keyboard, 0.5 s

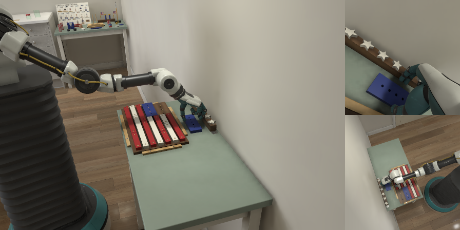R 63 624 1083, 2 100 0, 97 -2 22, 56, tips 15 11 124, 24 82 125, 7 83 126, -10 40 66, -22 39 59. Base. Camera 663, -2 49 87, 100 4 0

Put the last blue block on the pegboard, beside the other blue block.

> a2 f19 s1
